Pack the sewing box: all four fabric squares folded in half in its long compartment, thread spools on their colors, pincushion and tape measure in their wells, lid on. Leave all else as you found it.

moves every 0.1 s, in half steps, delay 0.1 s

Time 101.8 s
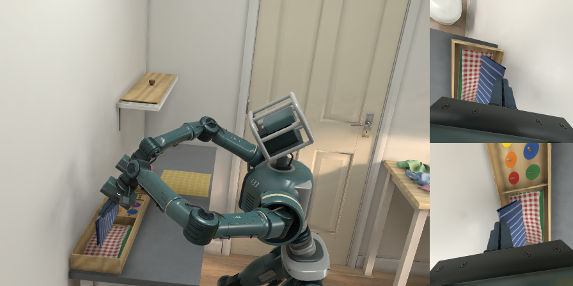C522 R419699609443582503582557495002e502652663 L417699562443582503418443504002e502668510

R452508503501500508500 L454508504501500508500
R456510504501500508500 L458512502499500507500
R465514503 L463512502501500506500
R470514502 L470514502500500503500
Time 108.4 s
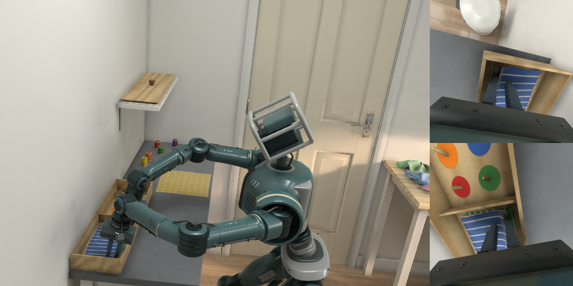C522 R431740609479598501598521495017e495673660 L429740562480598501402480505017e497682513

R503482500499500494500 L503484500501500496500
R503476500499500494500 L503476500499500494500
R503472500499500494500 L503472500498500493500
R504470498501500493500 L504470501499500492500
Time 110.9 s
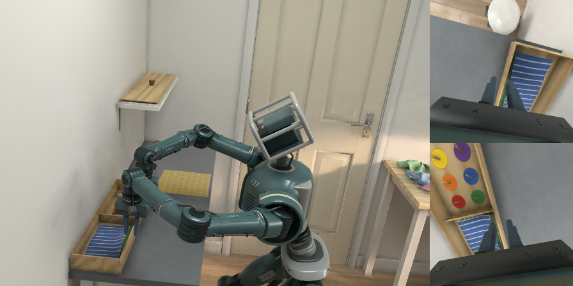C522 R449720618499600500600501494026e499660675 L446720571499600500400499505025e497672516

R551498552 L549498554501500498503
R548502558 L548502558
R546504561500500497505 L546504561
R544504564 L544506564
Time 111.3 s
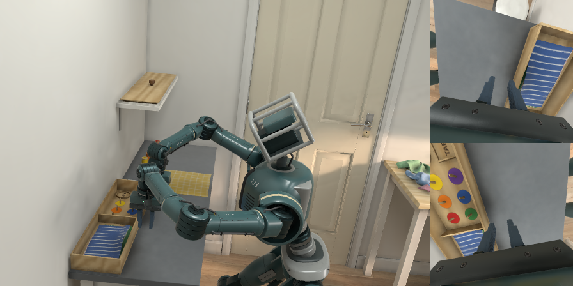C522 R460720631499600500600501494031e504657691 L457720584500600500400500505028e495671520

R543506569501500498503 L544506567500500500505
R541508570 L541508568
R540510569500500500503e542498566 L539508571500500500503
R537510570e545500563 L536510571
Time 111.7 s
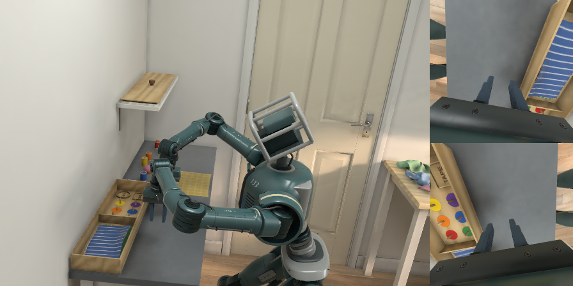C522 R469722646499600500600501494037e512657707 L466721599500600500400500505036e492671529

R534510570501500498503 L534510570501500498503
R531512570 L531512570
R527514569 L527514569500500500503
R524516570 L524518567
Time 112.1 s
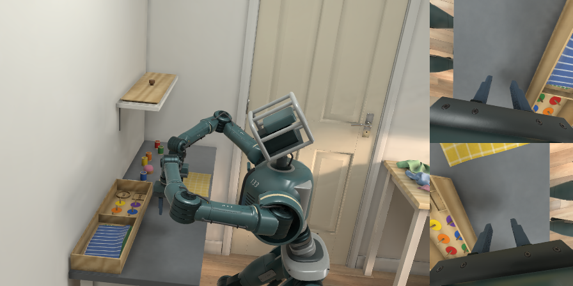C522 R475724662500600500600500494040e522660720 L473724615500600500400500505042e489671542

R523520568500500500504 L522522566
R517524559 L517522559
R515524549 L513524551502500501503
R509522540 L511522541
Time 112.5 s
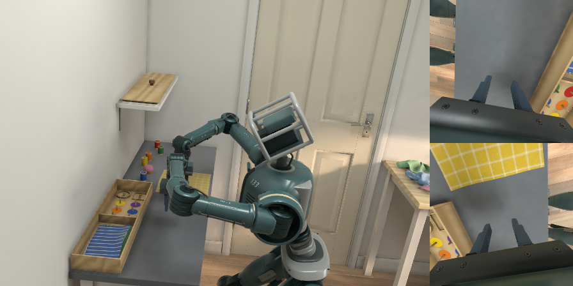C522 R479729675500600500600500494044e531665729 L477729628500600500400500505045e488673554

R508518532 L507518531
R506512522 L504512521
R503508512 L503508512
hold
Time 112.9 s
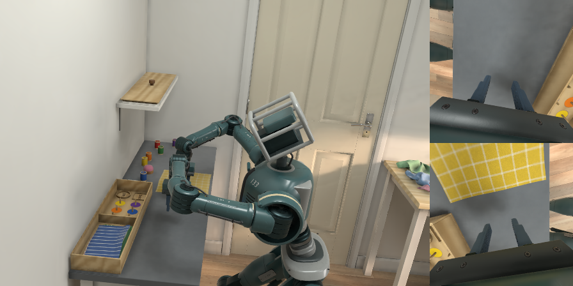C522 R480732680500600500600500494044e535667732 L478732633500600500400500505045e488675559

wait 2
B500499500
B500496500
B500492500
B500487500
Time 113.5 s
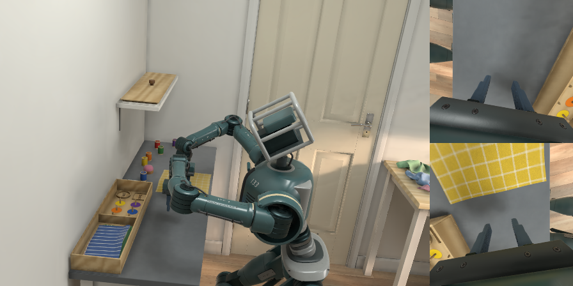C522 R480732681500600500600500494044e535667733 L478732634500600500400500505045e488675560

B500483500
B500480500
B500476500
B501472500
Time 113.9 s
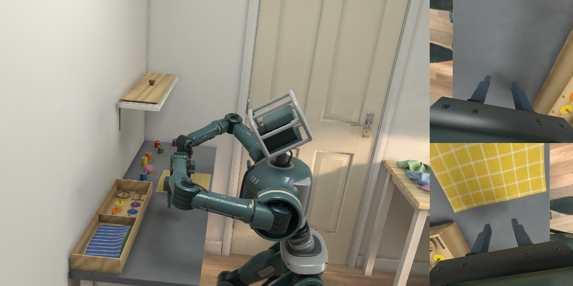C522 R481732689500600500600500494044e535667742 L478732642500600500400500505045e489675569

B501469500
B500467500
B500466501
B500464501
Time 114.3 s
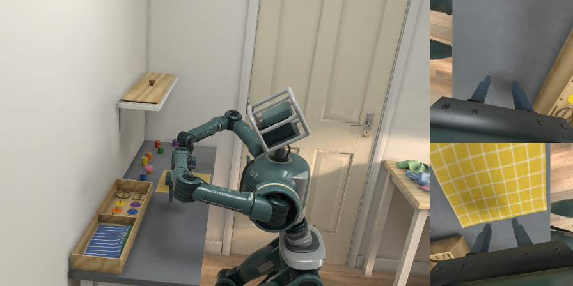C522 R481732703500600500600500494044e536667756 L479732656500600500400500505045e490675583

L499500502 B500463500
B500463500
B501463500
B501464500
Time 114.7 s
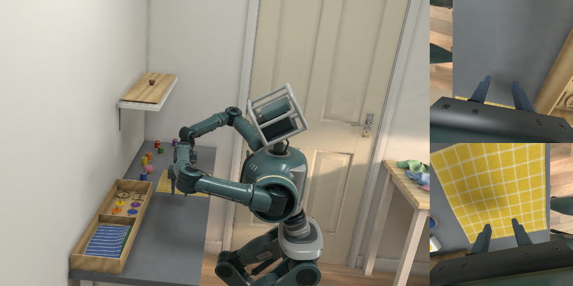C522 R482732719500600500600500494044e536667772 L480732672500600500400500505045e490675600

B500464500
B500466500
B500467500
B501470500
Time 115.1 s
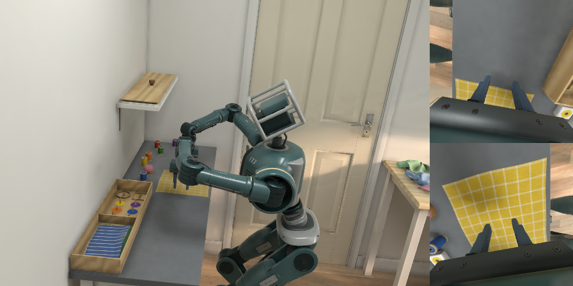C522 R483732734500600500600500494044e537667788 L480732688500600500400500505045e491675615

B500473500
B500477500
B500480501
B500483500
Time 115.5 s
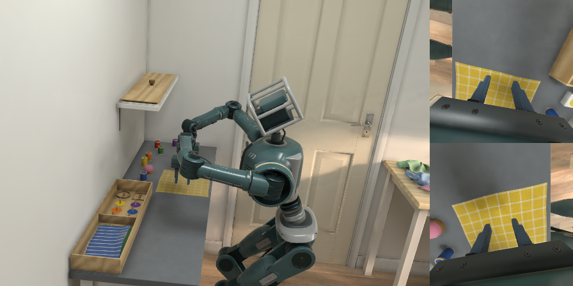C522 R484732746500600500600500494044e538667798 L481732699500600500400500505045e492675625

B500488500
B500492500
hold
hold
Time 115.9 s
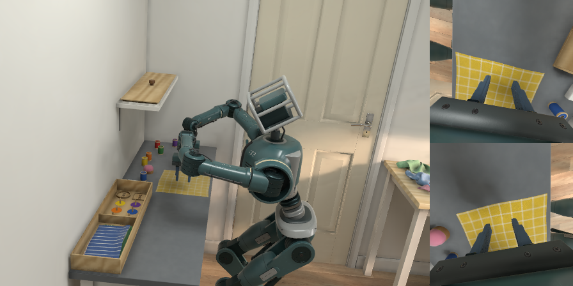C522 R484732750500600500600500494044e538667802 L481732704500600500400500505045e492675629

hold
hold
hold
R500506500 L500506500
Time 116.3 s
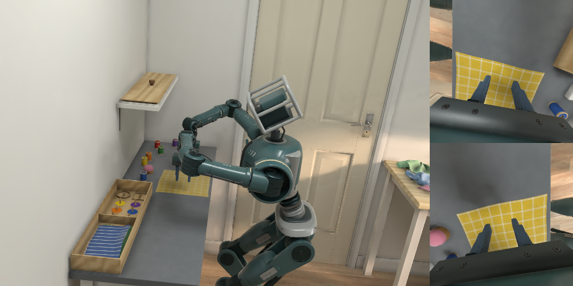C522 R484732750500600500600500494044e538667802 L481732703500600500400500505045e492675629

R500512500 L500512500
R500522500 L500522500
R502530501 L500532500
R502536501 L500536500500502500500
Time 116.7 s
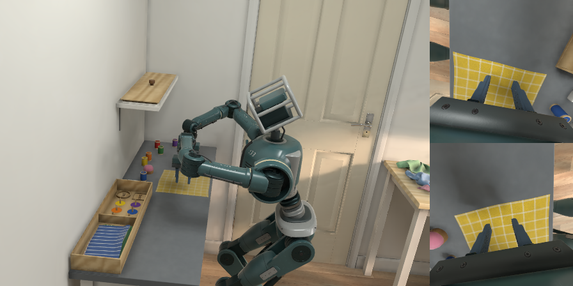C522 R484736750500600500600500495044e537669802 L481736703500600500400500505045e492677629

R502534501 L500534500
R500530500 L502530501
R500530500 L500528503
R500526500 L499526502
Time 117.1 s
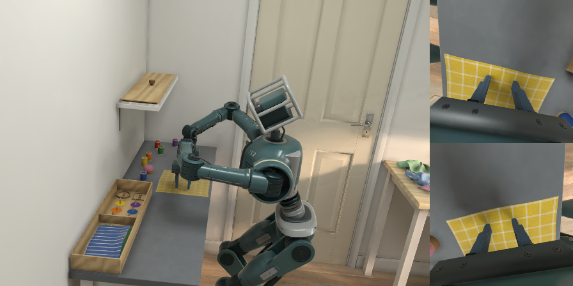C522 R484743750500600500600500495044e536671802 L481743704500600500400500506045e491681630

R502522501 L500522500
R499514502 L500514500
R502508501 L500508500
hold
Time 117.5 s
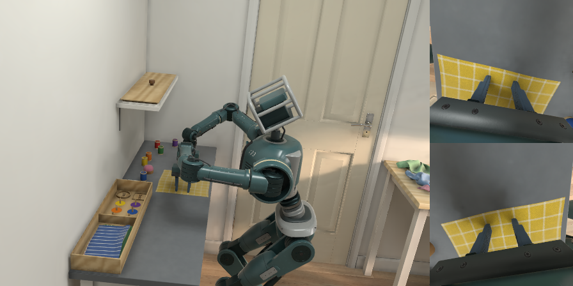C522 R484746750500600500600500495044e536672802 L481746704500600500400500506045e491682630

hold
R500508500500500500490 L498506499500500500460
R500508500500500500490 L498506499500500500460
R502508501500500500490 L498506499500500500460
R499508502500500500490 L497506500499500502490
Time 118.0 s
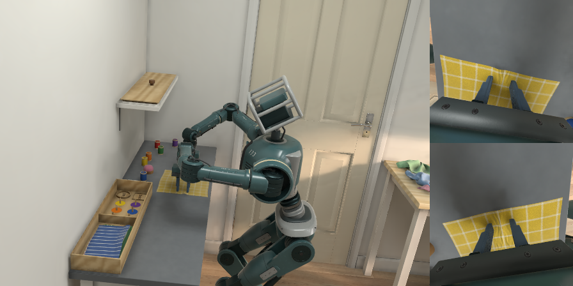C522 R484746750500600500600500495034e536672802 L482746704500600500400500506027e491682630

R499508502500500500490 L497506500499500502490
R499508502500500500490 L496506499499500502490
R500508503500502500490 L500506500500500500490
R499508502500502500491 L498506499500500500491
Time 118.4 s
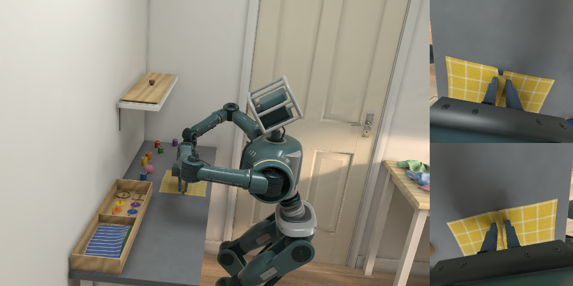C522 R484746750500600500600500494016e536672802 L482746704500600500400500506015e491682630

R499508502500500500492 L498506499500500500492
L498506499500500500492
hold
hold
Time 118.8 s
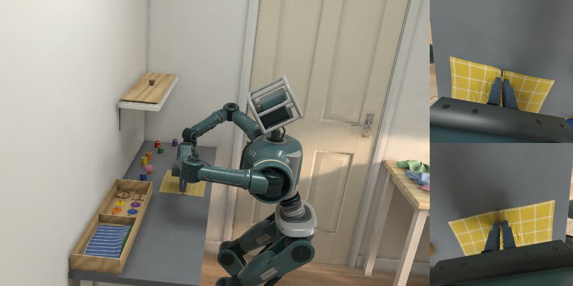C522 R484746750500600500600500494007e536672802 L482746704500600500400500506006e491682630

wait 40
R499506502 L497504498
R500502503 L498500499
R502496501 L497494500
R500488500500500500495 L498484499499500502495
R500476500 L500474500
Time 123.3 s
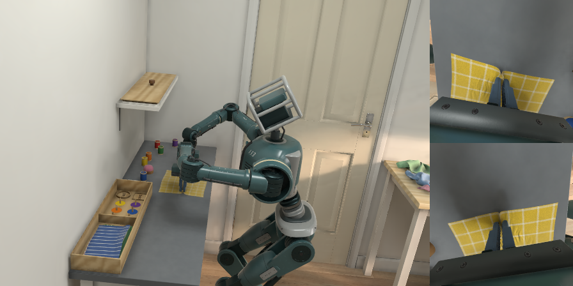C522 R484745751500600500600500494004e536672802 L481745704500600500400500506003e491681629

R500470500 L500470500
R500464500 L500466500
R500460500e504482498 L500460500
R500452500e505478497 L500452500
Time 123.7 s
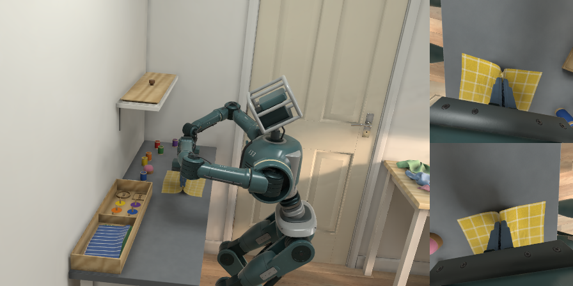C522 R484737751500600500600500494002e538669802 L481737704499600500400499506002e492677629

R500448500e507480498 L501450498
R500444500 L500444500
R498438499 L500438500
R497436495 L497436495
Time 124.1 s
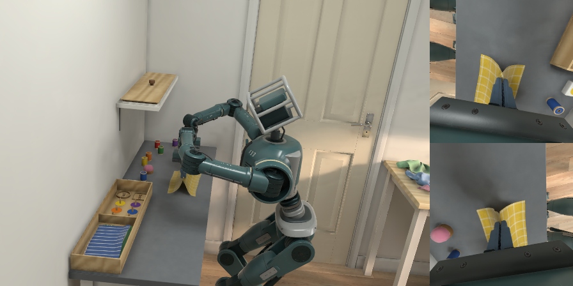C522 R484724751500600500600500494002e539665802 L481724704499600500400499506002e493671629

R493432489500500503500 L495432491500500503500
R491438485 L493438487
R492446481499498504500 L492448481499498504500
R490458474501500506500 L490458474501498506500
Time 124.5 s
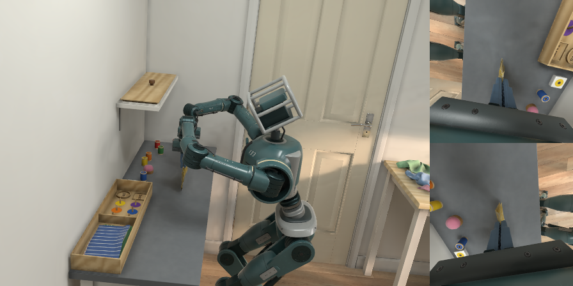C522 R482711748497600500600503495002e538660800 L480711701497600500400497506002e494665627

R490468467501500506500 L490466467501500506500
R489474456499500507500e483472476 L489474456499500507500
R489476446501500508500 L489476446499500507500
R488478437501500508500 L489478436501500508500
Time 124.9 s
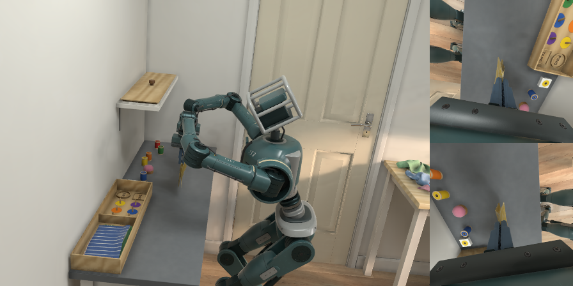C522 R480704738492600501600508495002e534654794 L478704691492600500400492506002e495661618

R486482433500500510500 L486482433501500508500
R485486432500500510500 L486488433501500508500
R486488433501500508500 L485490435498500509500
R485492438499500507500 L482490438498500509500
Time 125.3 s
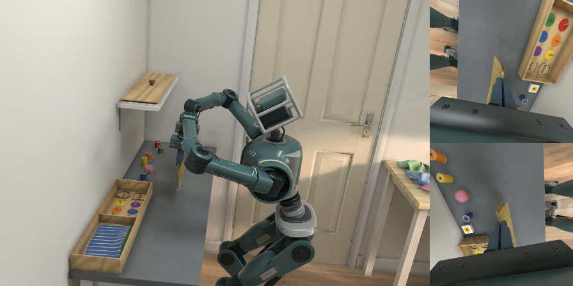C522 R477701724485599501599515495002e527649785 L475701676485599501401485505002e497661604

R483494441498500509500 L483492441499500507500
R480494444500500510500 L483494444501500508500
R479494443501500508500 L480494444501500508500
R479496443499500507500 L477494444499500507500
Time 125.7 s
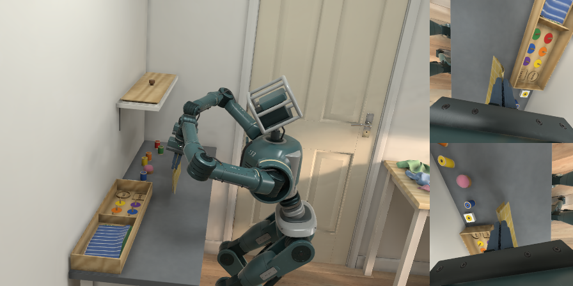C522 R474700711479598501598521495002e521646776 L471700664479598501402479506002e501662592

R476496443499500507500 L476496443499500507500e521502453
R475496445501500508500 L476496443501500508500e524502453
R475496445501500508500 L473496443501500508500
R473496446501498508500 L473498446499500507500
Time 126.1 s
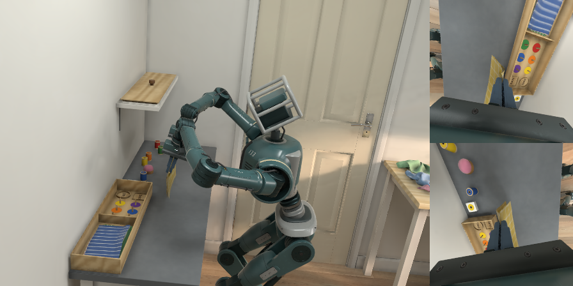C522 R468699698474597502596526495002e516644765 L466699651473596502404473506002e506663582

R474498452499500507500 L474498452499500507500
R476498456499500507500 L478498457499500507500
R480498461499500507500 L480500461501498506500
R482500468501500506500e493494467 L480500467
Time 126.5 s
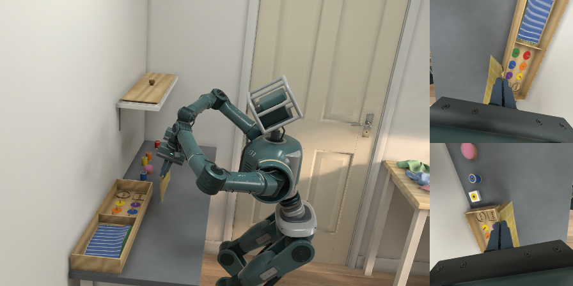C522 R463698688469595502595531495002e513644755 L461698641468595502405468505002e510665575

R484500475499500504500 L484500472500500503500
R487500477499500504500 L487498477499500504500
R489500481 L490498484
R493500489 L493500489500500503500
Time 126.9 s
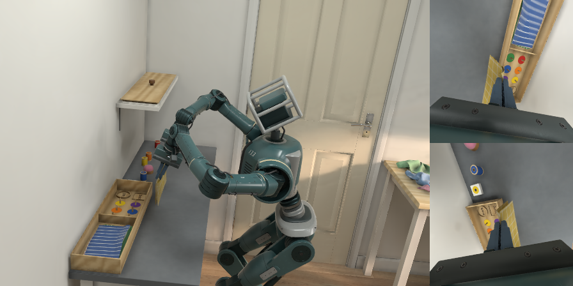C522 R460698683466594502594534495002e512643750 L458698636466594502406466505002e512666573

R497500495 L495500494
hold
L500500500
hold
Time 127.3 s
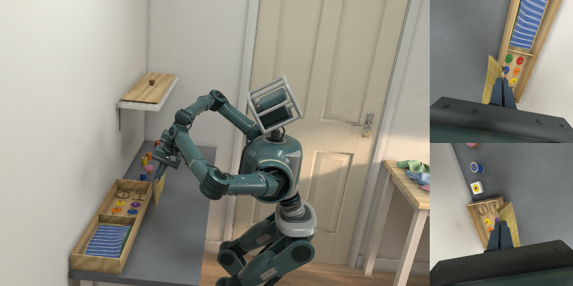C522 R460698682466594502594534495002e511643749 L457698636466594502406466505002e512666572

hold
hold
hold
hold
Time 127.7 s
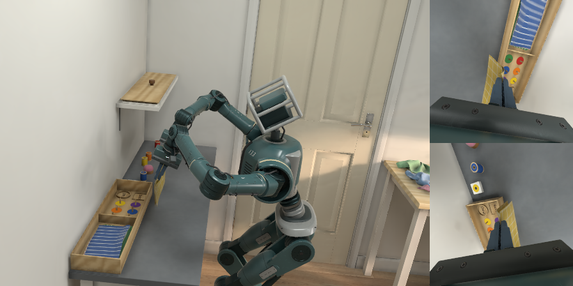C522 R460698683466594502594534495002e511643749 L457698636466594502406466505002e512667572

B500502500
B500506500
R498500499502500501500 B500511500
B500515500
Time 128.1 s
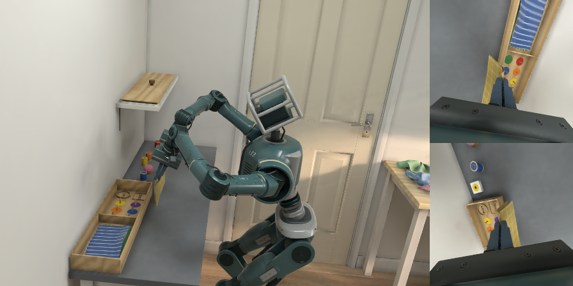C522 R460698680466594502594534495002e511643747 L457698633466594502406466505002e512667569

B500518500
B500522500
B500525500
B500529501
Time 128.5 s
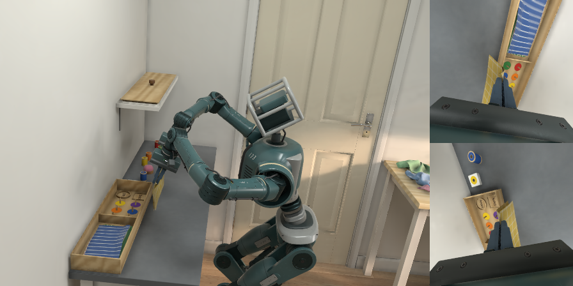C522 R459698671466594502594534495002e511643737 L456698624466594502406466505002e512667560

B499531501
B499533500
B500535500
B500536500
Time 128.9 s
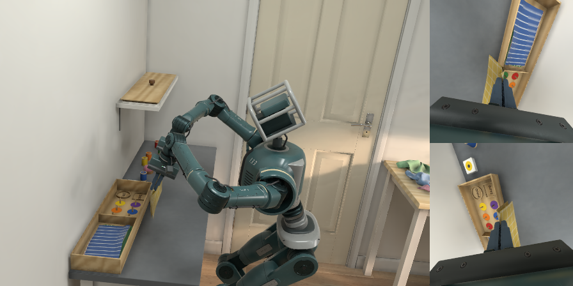C522 R459698656466594502594534495002e510643723 L456698609466594502406466505002e511667546

B500538500
B500538500
B500537501
B500536501
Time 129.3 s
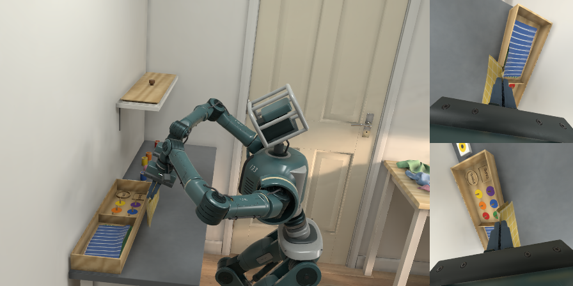C522 R458698639466594502594534495002e509643706 L455698592466594502406466505002e510667529

B500536500
B500535500
B499533500
B499530500
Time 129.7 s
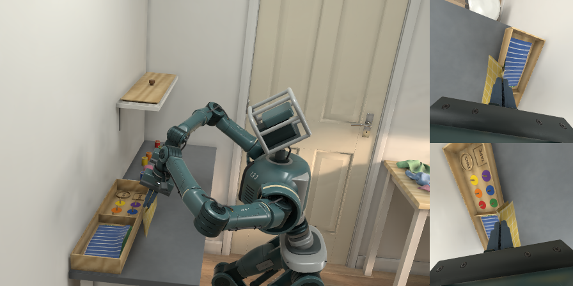C522 R457698624466594502594534495002e508643691 L454698577466594502406466505002e510667514

B500527500
B500524500
B500521500
B500517500
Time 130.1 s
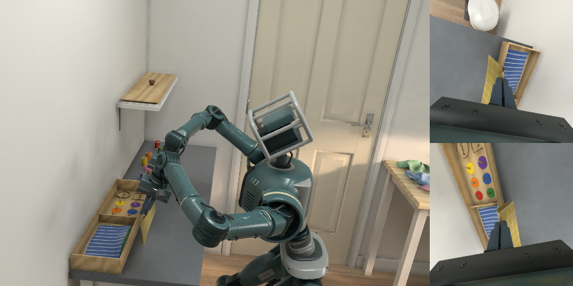C522 R456698613466594502594534495002e508643680 L454698566466594502406466505002e509667503

B500513500
B500509500
hold
hold
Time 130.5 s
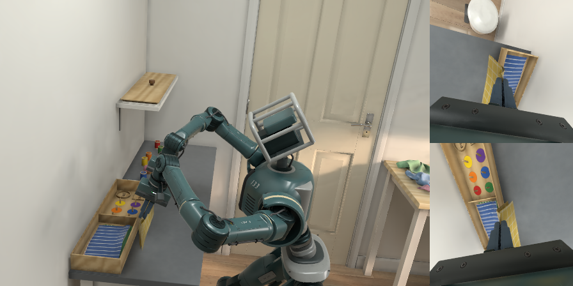C522 R456698609466594502594534495002e507643676 L454698562466594502406466505002e509667499

hold
hold
hold
hold
hold
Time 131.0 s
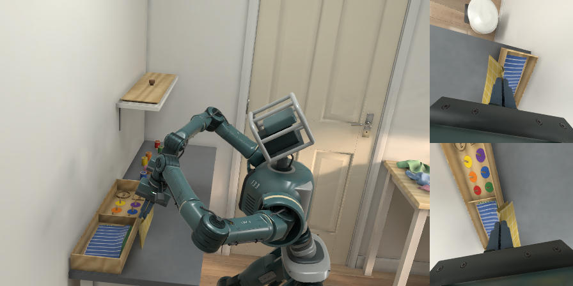C522 R456698609466594502594534495002e507643676 L454698562466594502406466505002e509667499

hold
R497500500 L497500500
R494500501499500502500 L494500501
R490500500499500504500 L490500500500502503500
R486498499 L484498498
R478498498501500506500 L480498497501500506500
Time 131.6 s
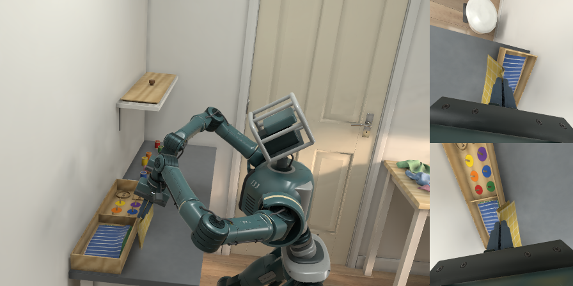C522 R454698609464593502593536495002e507644676 L451698562465593502407464506002e509667499

R473500499502500507500 L473500499499500507500
R467498500501500508500 L467500500501500508500
R461498498500500510500 L463498499501500508500
R458498498500500510500 L458498498500500510500
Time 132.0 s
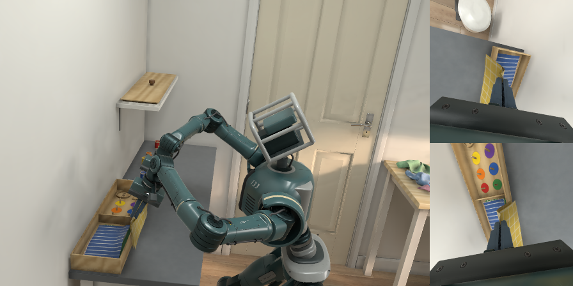C522 R447698609459591502591541495002e506645673 L445698562459591503409459505002e507667500

R457500500500500510500 L456498498501500511500
R454500500500500510500 L457498500501500511500
R456500498501500511500 L457498500500500510500
R456498501501500511500 L454500500500498510500
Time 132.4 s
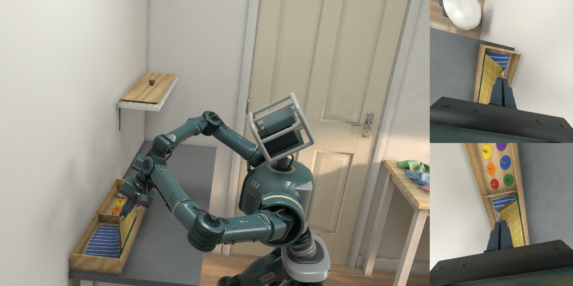C522 R437698608452588503588548495002e504647670 L435697561453588503412453505002e505668502

R456498501501500508500 L453500502501500508500
R456500501501500508500 L455500503501500508500
R455500503500500510500 L456500501500500510500
R452502503500500510500 L454502504501500511500
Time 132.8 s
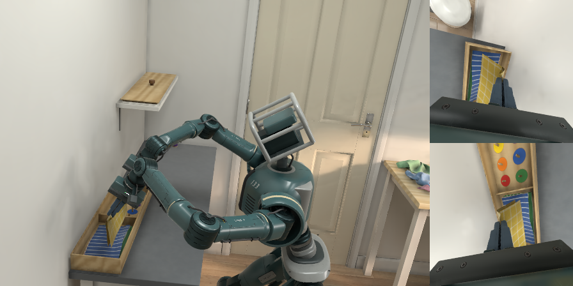C522 R427697609446584503584554496002e503650667 L425698562447585503415447505002e503669506

R451504505501500508500 L451504505503500510500
R449506503501500508500 L449506503501500508500
R449508503500500510500 L449506503500500510500
R452510503500500510500 L454508504501500508500
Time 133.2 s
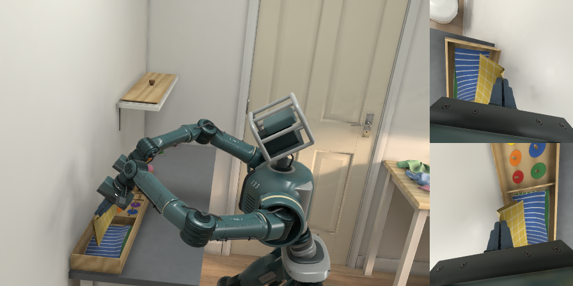C522 R416699609441581503581559496002e500654662 L414699562441581503419441505002e499671510

R456512504 L458510502501500506500
R464512505500500503500 L463512502499500504500
R473516502500500503500 L470516502
R479524501 L479524501
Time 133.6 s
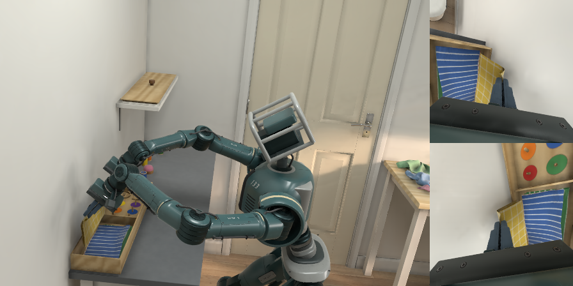C522 R408702610439579503579561496002e498660658 L405702563439579503421439504002e497672515

R482530501 L484530501
R486534502 L487534500
R492532501 L490532503
R494528501 L494528501
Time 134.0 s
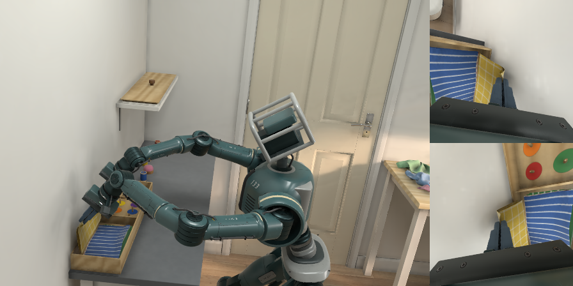C522 R405709610439579503579561496002e497664656 L402709563439579503421439504002e495676516

R496522499 L496522499
R498514499 L498516499
R500510500 L500508500
L500504500
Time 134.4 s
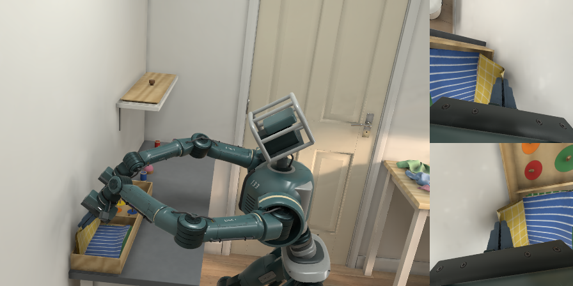C522 R404712610439579503579562496002e497666655 L402712563439579503421439504002e495677516

hold
hold
hold
hold
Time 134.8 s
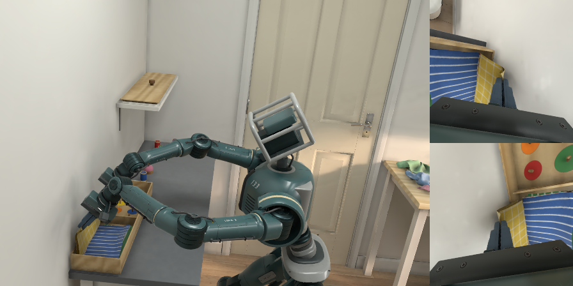C522 R404713610439579503579561496002e497666656 L402713563439579503421439504002e495677516

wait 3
R500502500 L500502500
R500506500 L500504500
R500510500 L500510500
R500514500 L500516500
